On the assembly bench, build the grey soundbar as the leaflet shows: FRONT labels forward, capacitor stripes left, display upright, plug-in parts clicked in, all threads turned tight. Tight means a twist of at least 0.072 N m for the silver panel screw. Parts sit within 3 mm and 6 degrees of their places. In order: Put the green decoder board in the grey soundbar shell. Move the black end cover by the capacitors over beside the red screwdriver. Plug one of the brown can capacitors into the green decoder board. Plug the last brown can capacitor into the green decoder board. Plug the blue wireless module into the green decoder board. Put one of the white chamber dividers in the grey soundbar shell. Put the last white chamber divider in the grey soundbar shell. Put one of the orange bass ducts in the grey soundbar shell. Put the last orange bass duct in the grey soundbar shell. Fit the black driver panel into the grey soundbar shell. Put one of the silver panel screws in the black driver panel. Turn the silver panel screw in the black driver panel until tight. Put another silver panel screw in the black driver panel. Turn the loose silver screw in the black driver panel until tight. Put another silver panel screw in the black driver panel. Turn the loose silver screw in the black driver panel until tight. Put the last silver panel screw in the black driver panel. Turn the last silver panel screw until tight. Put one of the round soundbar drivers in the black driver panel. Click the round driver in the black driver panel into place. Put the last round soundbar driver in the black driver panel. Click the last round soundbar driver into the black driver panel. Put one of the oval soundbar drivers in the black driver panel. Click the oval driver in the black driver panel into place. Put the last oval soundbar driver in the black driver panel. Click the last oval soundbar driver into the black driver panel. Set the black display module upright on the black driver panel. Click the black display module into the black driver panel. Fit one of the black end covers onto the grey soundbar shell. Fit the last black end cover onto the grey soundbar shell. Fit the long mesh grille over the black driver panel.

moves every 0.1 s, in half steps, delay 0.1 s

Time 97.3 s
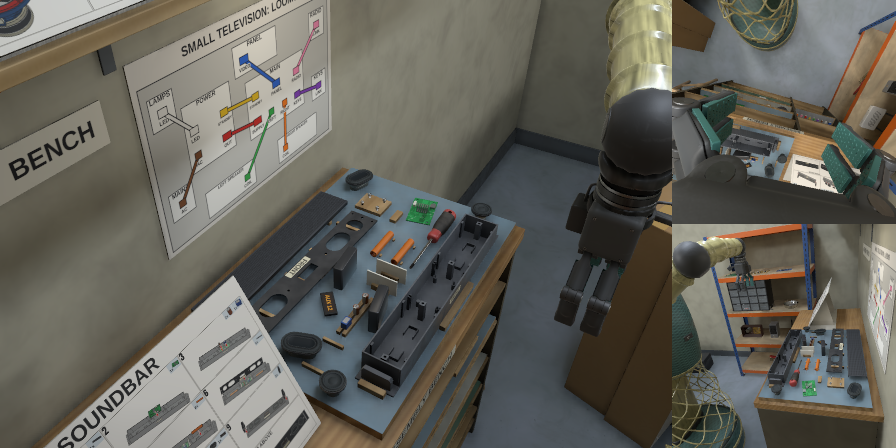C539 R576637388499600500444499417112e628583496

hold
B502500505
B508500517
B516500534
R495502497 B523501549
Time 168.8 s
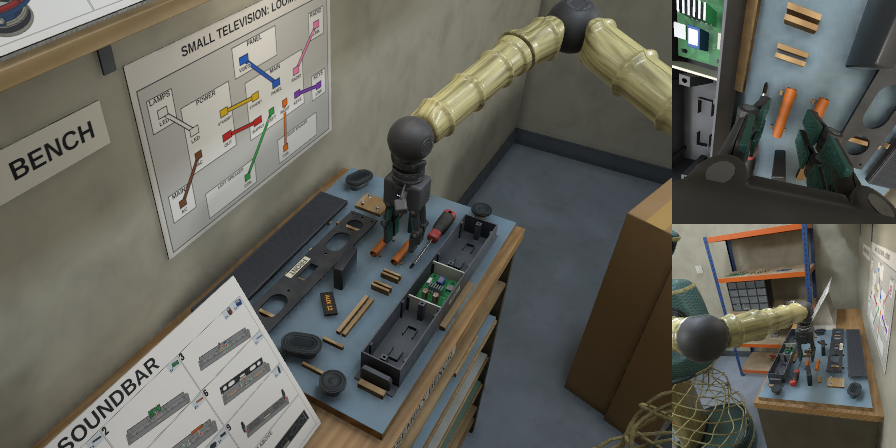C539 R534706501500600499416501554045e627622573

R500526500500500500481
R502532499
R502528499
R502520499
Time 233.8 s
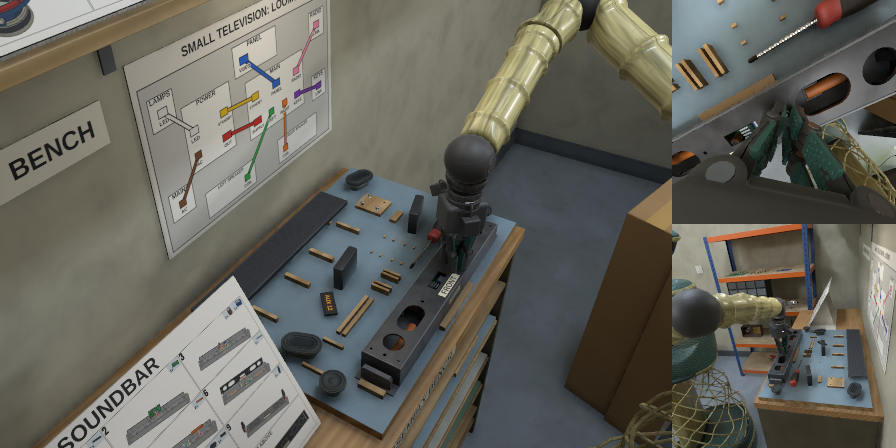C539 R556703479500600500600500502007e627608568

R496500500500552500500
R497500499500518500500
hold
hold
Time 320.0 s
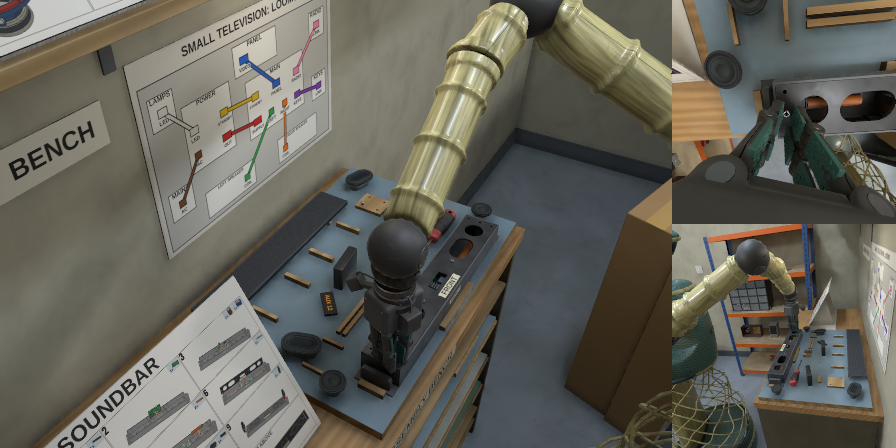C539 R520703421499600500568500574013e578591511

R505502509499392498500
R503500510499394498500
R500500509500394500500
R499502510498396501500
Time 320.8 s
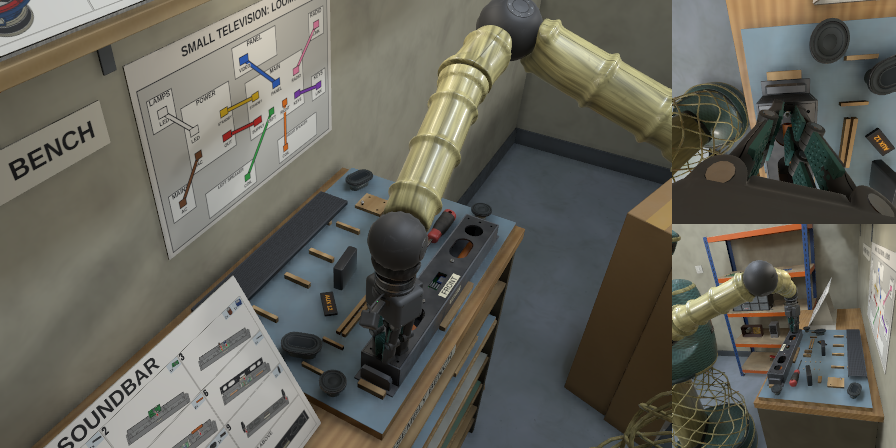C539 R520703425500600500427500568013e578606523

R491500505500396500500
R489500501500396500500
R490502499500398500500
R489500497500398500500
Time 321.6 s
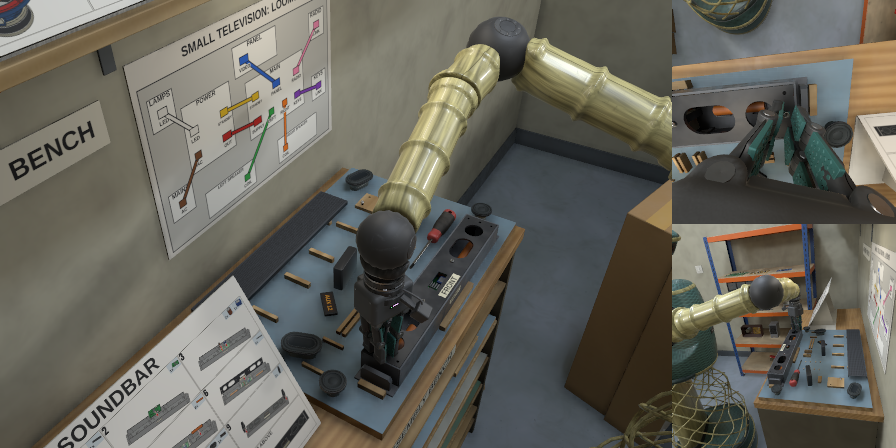C539 R516703425500600500429500429013e575617525

R494500489498396501500
R498502488498396501500
R501500488500396500500
R502500487500396500500
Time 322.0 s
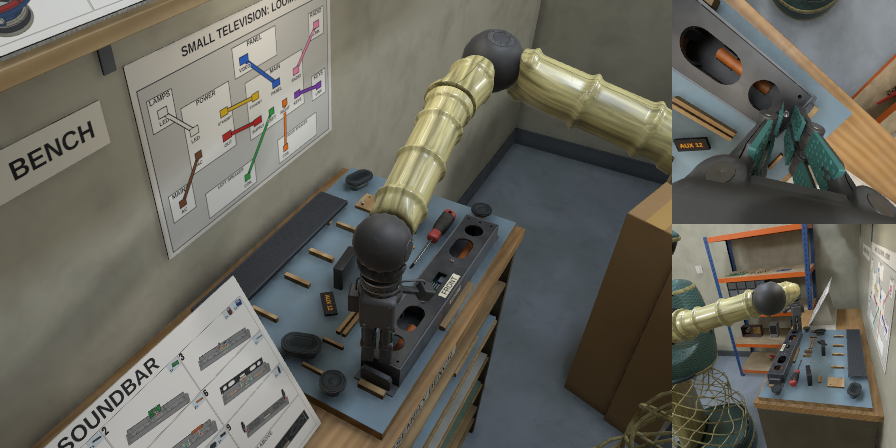C539 R515703423500600499498499400013e573622525

R503500489500392500500
R506502490500392500500
R507502492500418500487
R503502494500460500500
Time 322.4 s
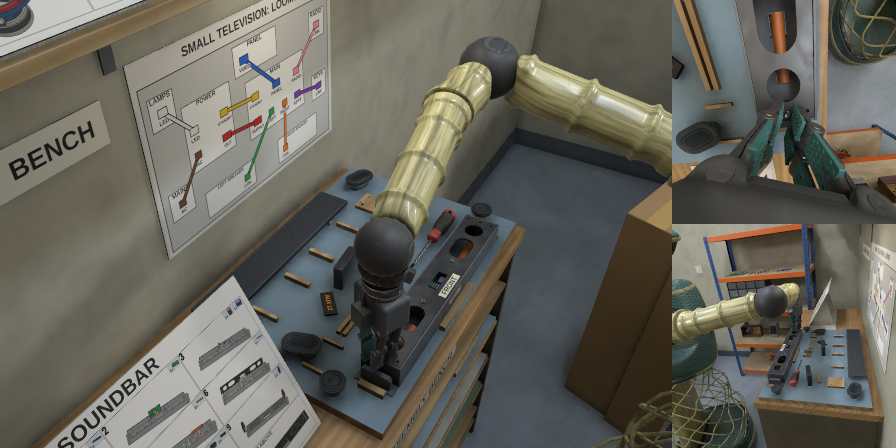C539 R516703421500600500569500428013e572625524

hold
hold
R498500501500524500500
R496500505500566500500
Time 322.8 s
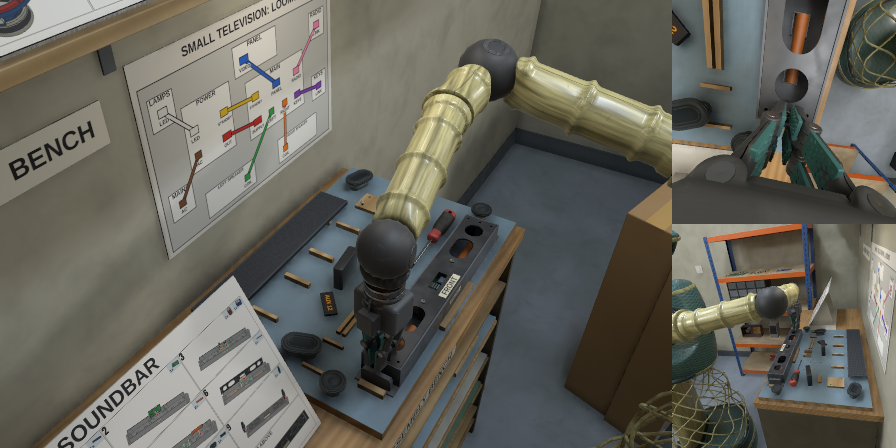C539 R516703420500600500574500433007e572625524

R495500507500596500500e504490503
R496500509500606500500e505490504
R497500511500606500500e506484503
R499500512500606500500e506484503
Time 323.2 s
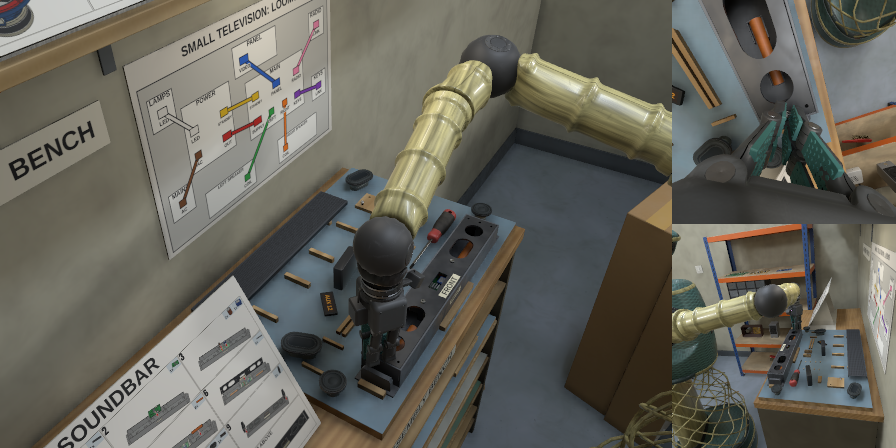C539 R515703422500600499514499401007e573622525

R501500511502604499500
R503500510502602499500
R505500509502602499500
R507500508502602499500
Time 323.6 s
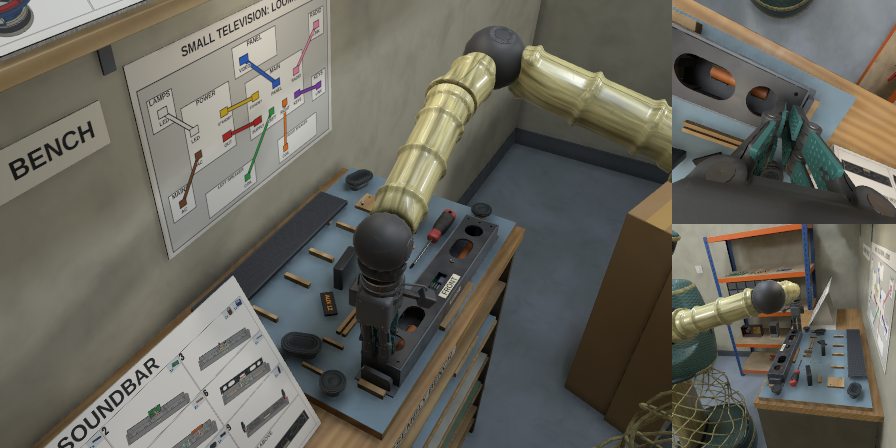C539 R516703425500600499433499425007e575617526

R508500507502602499500e507480501
R509500504502602499500e507482501
R511502503500604500500
R512502501502602499500
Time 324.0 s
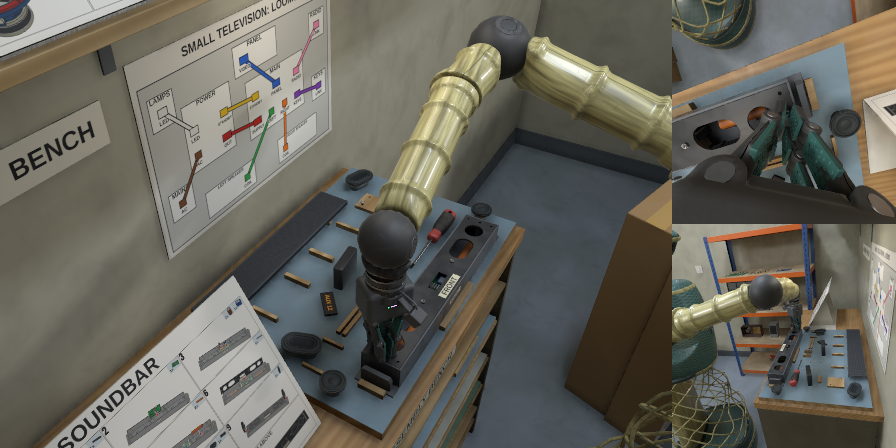C539 R518703426499600499400499493007e577613525

R511502499502602499500
R510502497500604500500
R509502495500602500500
R508502493501602497500e501474486
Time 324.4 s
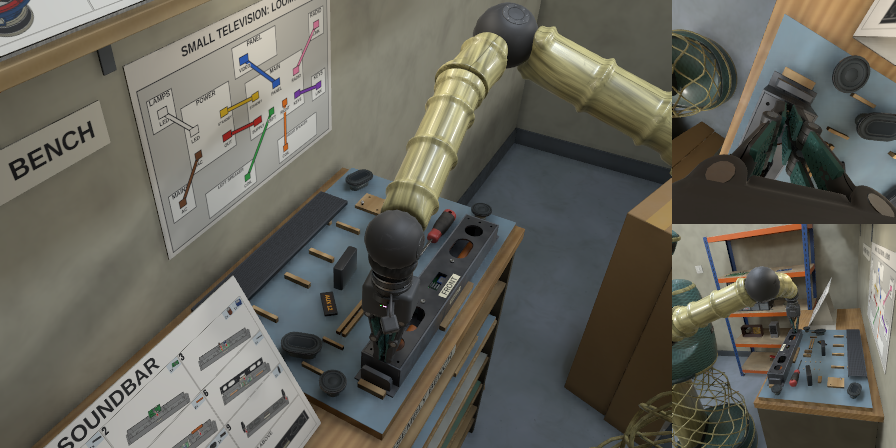C539 R519703425499600499417500556007e578606523

R507502492501602497500e499476482
R506502490500602500500e500472479
R503502489500604500500e501468477
R501502488500606500500e501464472
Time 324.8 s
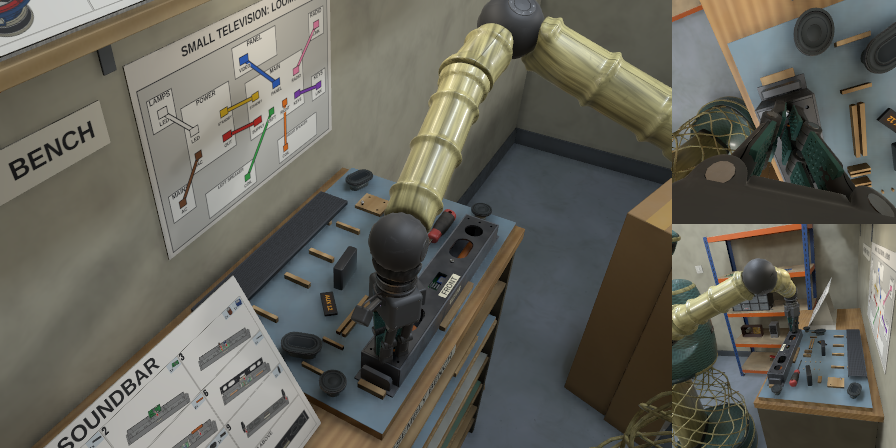C539 R521703423499600499479500598007e578600519

R499502489500606500500e500466470
R497502490500608500500
R495502491500606500500
R493502492500608500500
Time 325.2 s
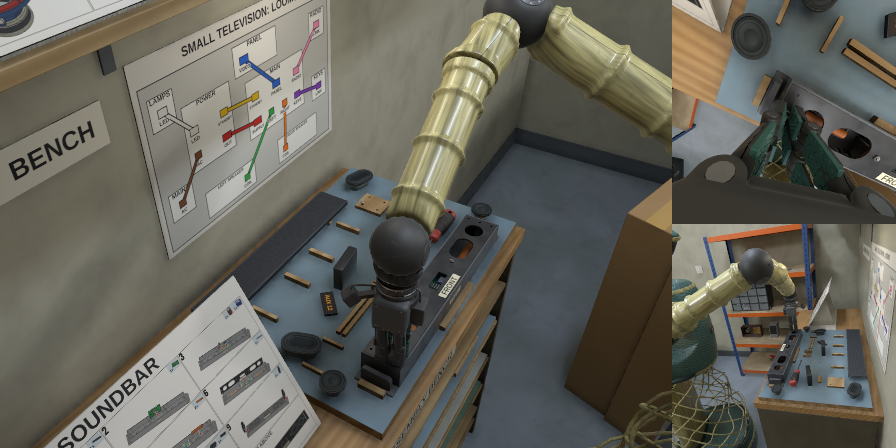C539 R520703421499600500563501578007e578592512

R492502493500612500500
R488502495500614500500
R489502497500612500500
R490502499500590500500
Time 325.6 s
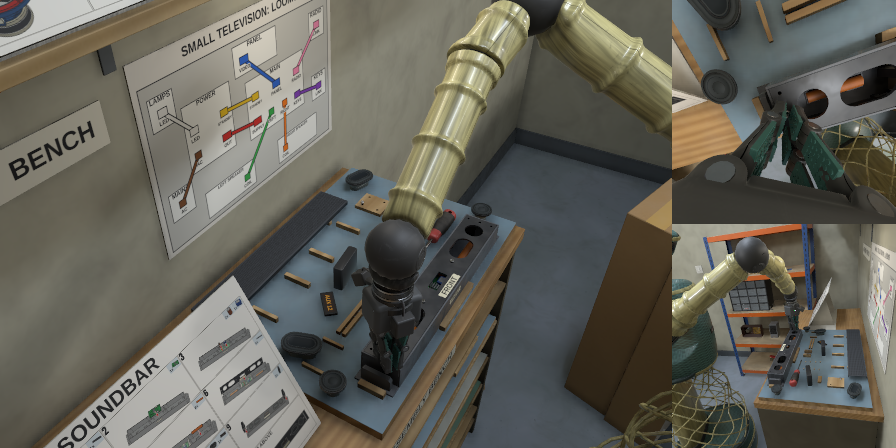C539 R518703420500600500599501516007e579583502

R496502500500548500500
hold
hold
R500502500500500500510
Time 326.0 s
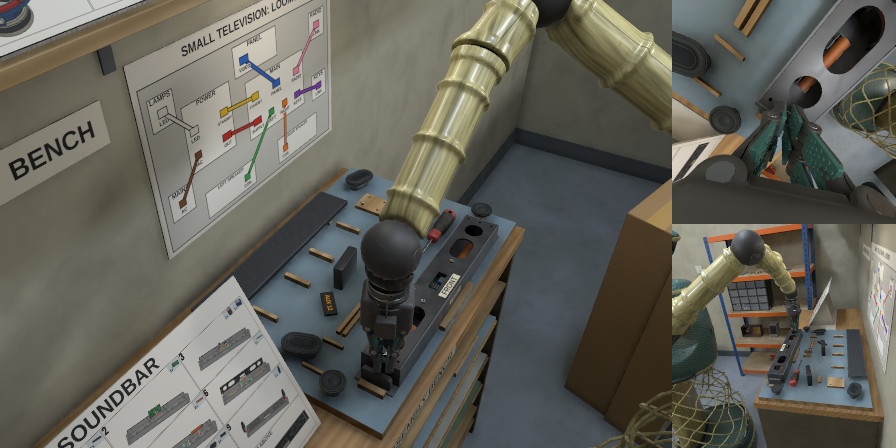C539 R517703420499600500599500484007e580580499

R500502500500498500507
hold
hold
R500502500500494500500
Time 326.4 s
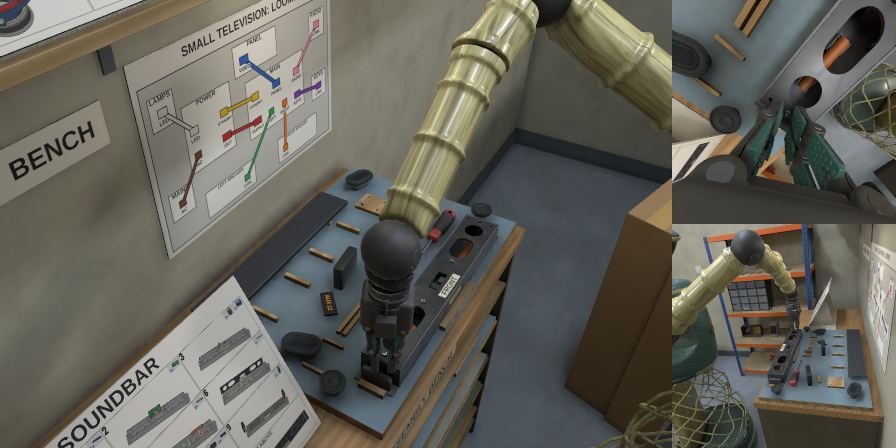C539 R517703420500600500599500485014e580580499

R504502500500458500500
R509502500500414500500
R513500502500390500500
R512500505500386500500
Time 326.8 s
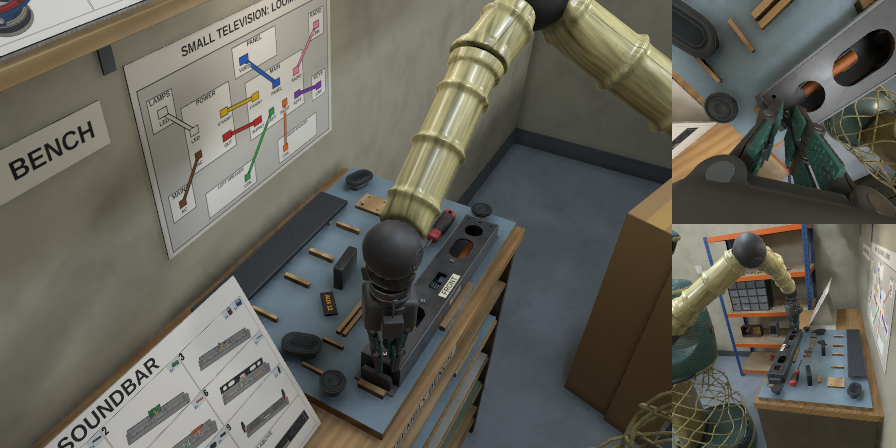C539 R519703420500600500593500536014e579586506

R510500506500388500500
R508500507500392500500
R505502509499392498500
R503500510499392498500
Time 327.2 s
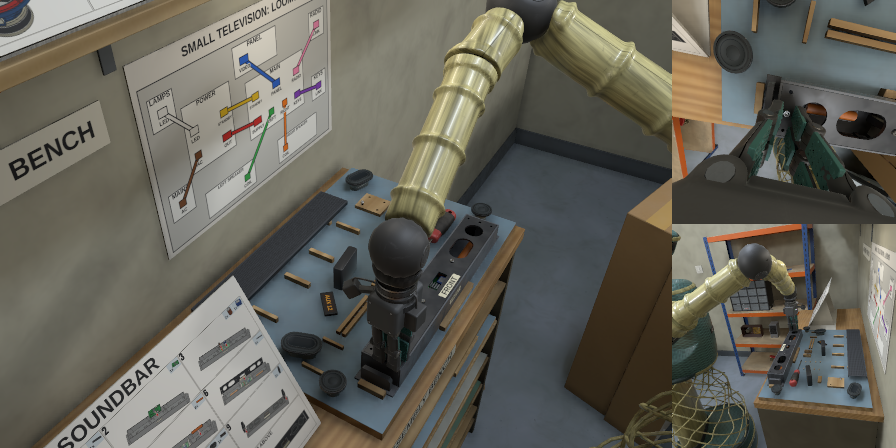C539 R521703422500600500537500593014e578595514

R501500511500394500500
R500502509500396500500
R499500510498396501500
R496500509498396501500
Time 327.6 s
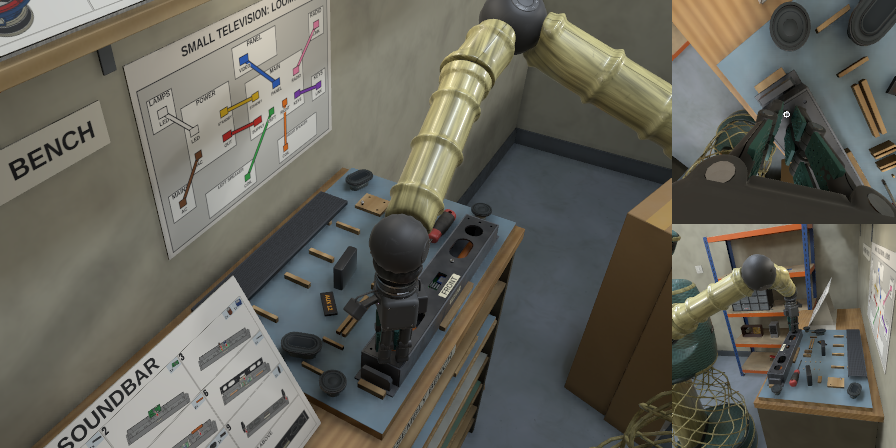C539 R521703424500600500460500592014e578602521

R493500508500398500500
R492500507500398500500
R491502505500398500500e495536516
R490500503500398500500e495534512
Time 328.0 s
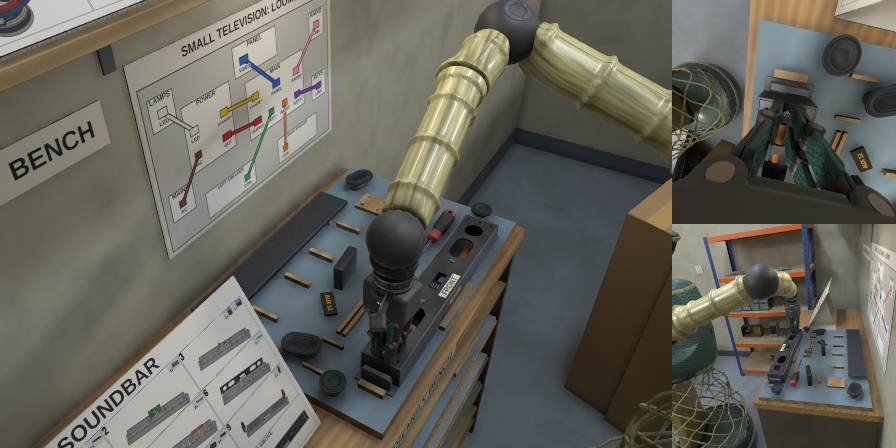C539 R519703425500600499412500548014e577609525

R489502501500398500500e495528507
R487500498500398500500e494528506
R491500496500398500500
R491500496500396500500
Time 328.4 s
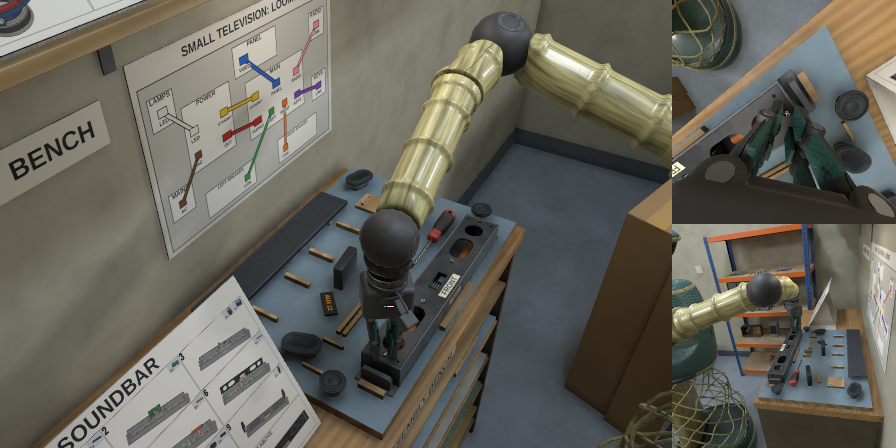C539 R517703426500600500404500474014e576615526

R492500493500396500500
R493500490500398500500
R494500489498398501500
R497500490498398501500
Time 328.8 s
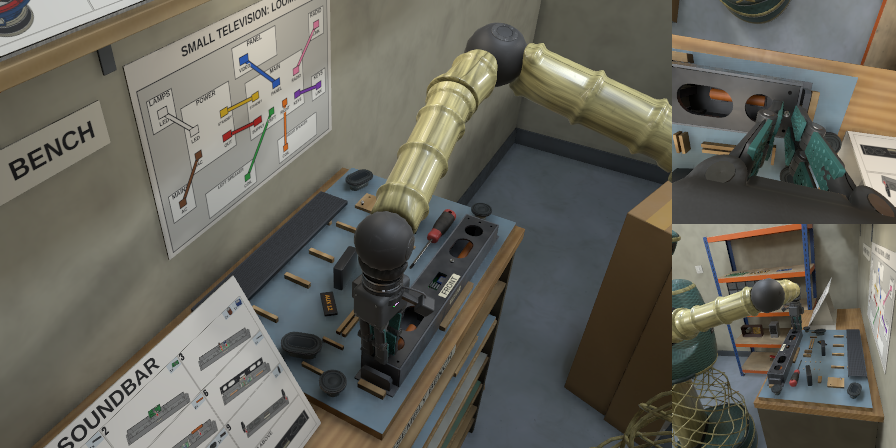C539 R515703424500600500449500414014e574620525

R497500490500398500500
R501500488500396500500
R502500487500392500500
R505502488501392502500
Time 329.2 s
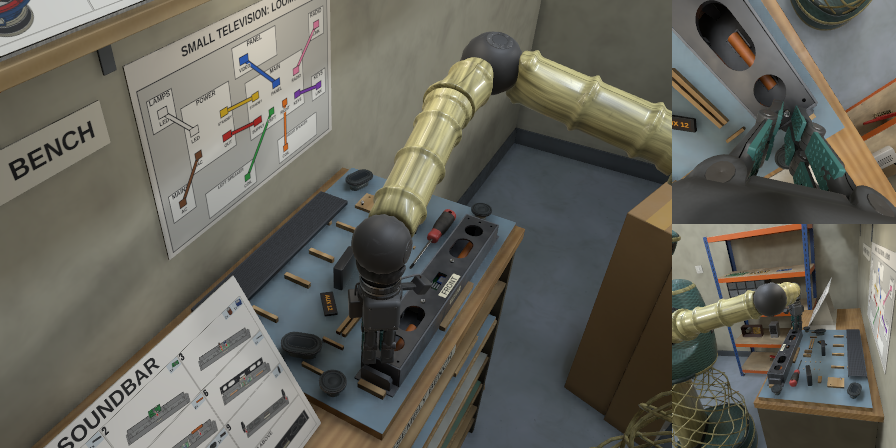C539 R515703422500600500524499403014e573623525

R506502490498396501485e496520500
R505502493500430500500e496518502
R501502497500472500500
hold
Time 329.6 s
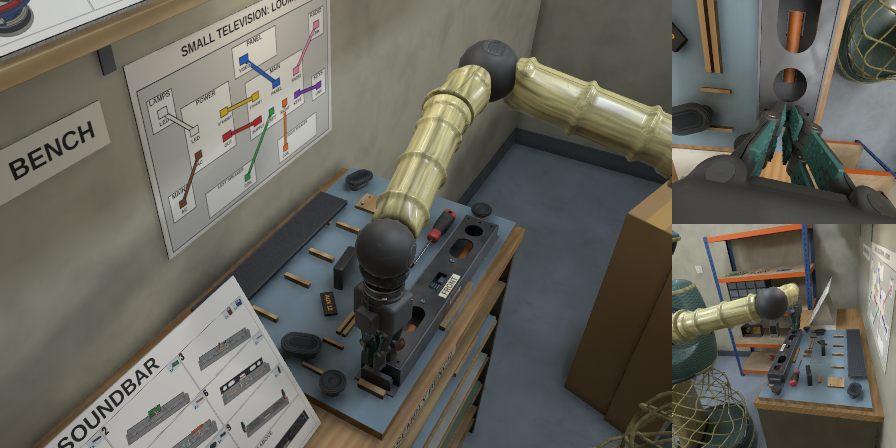C539 R516703420500600500576500434008e572626525

R500502500500502500500
R497502504500536500500
R495502507500580500500
R496502509500604500500
